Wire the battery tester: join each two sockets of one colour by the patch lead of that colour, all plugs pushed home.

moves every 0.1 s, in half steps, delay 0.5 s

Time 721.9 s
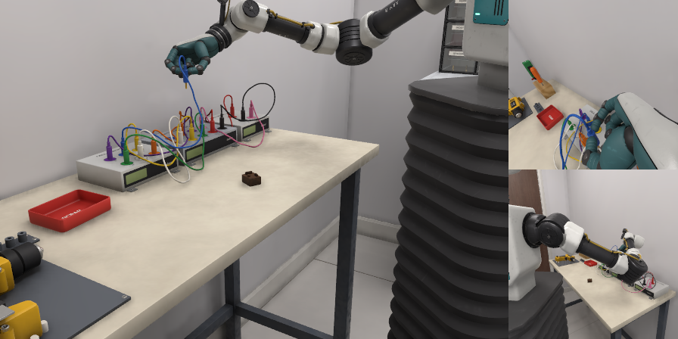C520 R458546545495561421400499506001t518535606i520557608m506545562r490543556l478542551e565532590

R495512503
R488530507
R476550512
R471562517
R466572518
R466576520t503511494i501490494
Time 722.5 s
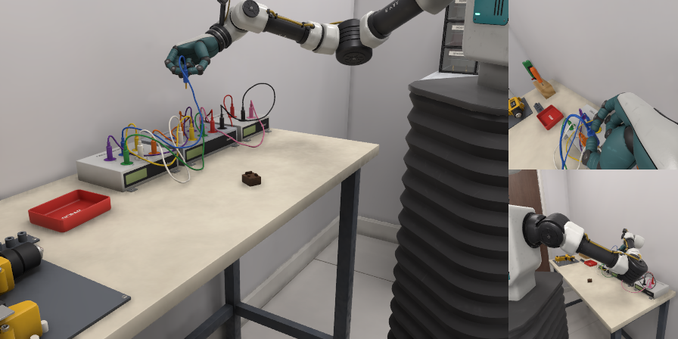C520 R458546546495561421400499506001t518535606i520557608m506545562r490543556l478542551e565532591

R469568517t502513493i501488493
R474558514t503515492i502487492
R481544509t502517490i501485490
R488530507502500501500t503519489i502484489
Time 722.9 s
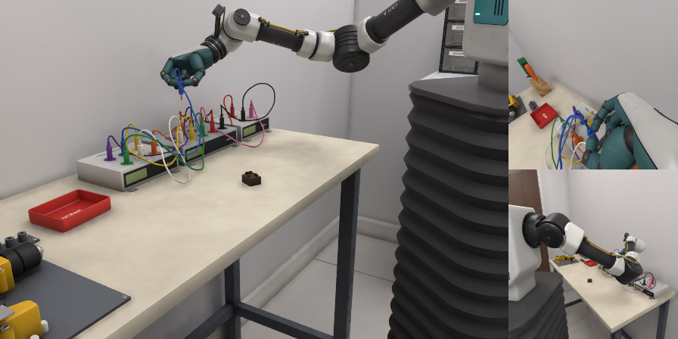C520 R454555548495561421400499506001t518535606i520557608m506545562r490543556l478542551e562536585

R495514503t503520487
Rt502516490i503487491
Rt501511494i502491495r500500499l500501500
Rt501509495i502492496
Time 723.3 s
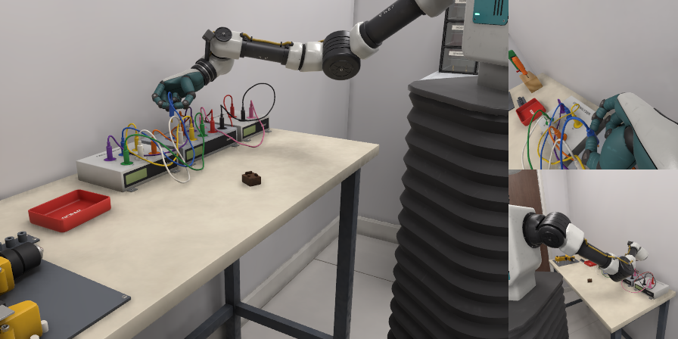C520 R447569552495561421400499505001t518535606i520556608m506545562r490543556l478542551e554538575

hold
Rl501500500
hold
R502494501
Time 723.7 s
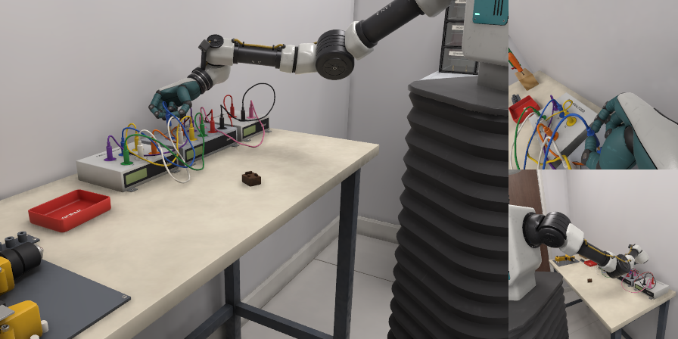C520 R445574553495561421400499505001t519534607i519556608m506545562r490543556l478542551e550537572

hold
hold
hold
R504502499498500501500
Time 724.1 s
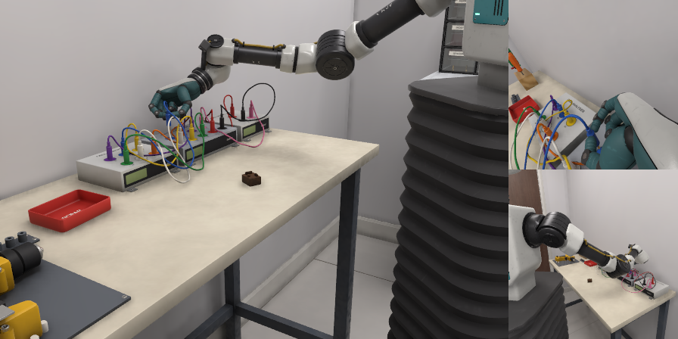C520 R445574553495562421400499505001t519534607i520556608m506545562r490543555l478542550e550537572

R506508502
R508512502496500501500
R506512502496500501500
R504512499
R503508497
